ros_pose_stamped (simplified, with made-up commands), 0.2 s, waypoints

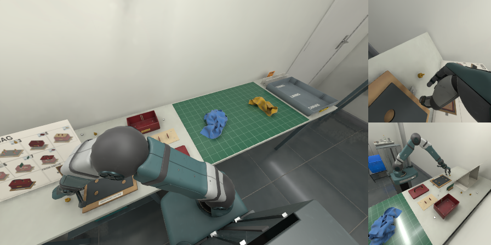R 337 564 58, 31 1 -95, 9 100 4, 17, tips 15 25 124, 15 70 125, 7 43 74. Base. Head -23 49. Camera 12 143 712, 60 -25 -76, -39 -92 0
pose: {position: {x: 0.3372, y: 0.5638, z: 0.0578}, orientation: {x: 0.046, y: 0.987, z: 0.014, w: 0.155}}
gripper: {position: 0.0167}
thumb: {thumb_x: 0.0147, thumb_y: 0.0248, thumb_z: 0.1240}
index: {index_x: 0.0148, index_y: 0.0699, index_z: 0.1255}
middle: {middle_x: 0.0066, middle_y: 0.0432, middle_z: 0.0738}
base: {forward: 0.0000, left: 0.0000, turn_left: 0.000}
head: {pan: -0.398, tilt: 0.859}

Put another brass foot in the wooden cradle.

pose: {position: {x: 0.3279, y: 0.6148, z: 0.0581}, orientation: {x: -0.059, y: 0.973, z: 0.019, w: 0.224}}
gripper: {position: 0.0166}
thumb: {thumb_x: 0.0150, thumb_y: 0.0251, thumb_z: 0.1240}
index: {index_x: 0.0147, index_y: 0.0697, index_z: 0.1254}
middle: {middle_x: 0.0066, middle_y: 0.0433, middle_z: 0.0740}
base: {forward: 0.0000, left: 0.0000, turn_left: 0.001}
